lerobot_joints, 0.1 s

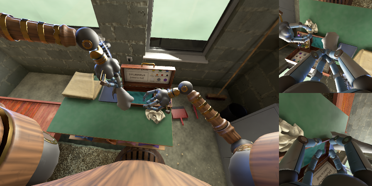R joints 78 41 -106 122 80 -73 -9, 459 -26 1002, -10 77 -64, 64 54 55, 43, tips 0 -32 179, 32 0 179, 0 31 179, -31 0 179. L joints 61 108 -97 136 103 -58 34, 480 158 1195, -1 -25 -97, -81 57 -14, 0, tips 0 11 181, 10 1 182, -1 -8 183, -14 -2 179. Torso joints 477. Camera 103 4 1708, 53 4 -85, 7 -100 0
{"right_j1.pos": 78.1, "right_j2.pos": 40.5, "right_j3.pos": -105.9, "right_j4.pos": 122.3, "right_j5.pos": 80.3, "right_j6.pos": -73.3, "right_j7.pos": -9.0, "right_grip.pos": 22, "right_thumb_x.pos": 0.0, "right_thumb_y.pos": -31.5, "right_thumb_z.pos": 178.6, "right_index_x.pos": 31.9, "right_index_y.pos": -0.2, "right_index_z.pos": 178.7, "right_middle_x.pos": -0.3, "right_middle_y.pos": 31.4, "right_middle_z.pos": 178.6, "right_ring_x.pos": -31.3, "right_ring_y.pos": 0.4, "right_ring_z.pos": 178.9, "left_j1.pos": 61.1, "left_j2.pos": 108.3, "left_j3.pos": -97.1, "left_j4.pos": 136.1, "left_j5.pos": 103.4, "left_j6.pos": -58.2, "left_j7.pos": 34.2, "left_grip.pos": 0, "left_thumb_x.pos": 0.0, "left_thumb_y.pos": 10.9, "left_thumb_z.pos": 181.0, "left_index_x.pos": 9.7, "left_index_y.pos": 0.8, "left_index_z.pos": 182.3, "left_middle_x.pos": -1.3, "left_middle_y.pos": -7.6, "left_middle_z.pos": 182.6, "left_ring_x.pos": -13.8, "left_ring_y.pos": -2.3, "left_ring_z.pos": 179.5, "t1.pos": 477.3}

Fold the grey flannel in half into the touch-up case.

{"right_j1.pos": 78.6, "right_j2.pos": 40.0, "right_j3.pos": -106.3, "right_j4.pos": 122.3, "right_j5.pos": 80.7, "right_j6.pos": -72.9, "right_j7.pos": -9.3, "right_grip.pos": 22, "right_thumb_x.pos": 0.0, "right_thumb_y.pos": -31.6, "right_thumb_z.pos": 178.6, "right_index_x.pos": 32.0, "right_index_y.pos": -0.2, "right_index_z.pos": 178.7, "right_middle_x.pos": -0.3, "right_middle_y.pos": 31.4, "right_middle_z.pos": 178.6, "right_ring_x.pos": -30.8, "right_ring_y.pos": 0.4, "right_ring_z.pos": 178.8, "left_j1.pos": 61.1, "left_j2.pos": 108.7, "left_j3.pos": -97.3, "left_j4.pos": 136.2, "left_j5.pos": 103.5, "left_j6.pos": -57.7, "left_j7.pos": 40.9, "left_grip.pos": 0, "left_thumb_x.pos": 0.0, "left_thumb_y.pos": -5.9, "left_thumb_z.pos": 171.4, "left_index_x.pos": -14.3, "left_index_y.pos": -0.1, "left_index_z.pos": 167.9, "left_middle_x.pos": -0.3, "left_middle_y.pos": 17.4, "left_middle_z.pos": 169.0, "left_ring_x.pos": 4.5, "left_ring_y.pos": -0.4, "left_ring_z.pos": 169.2, "t1.pos": 476.7}
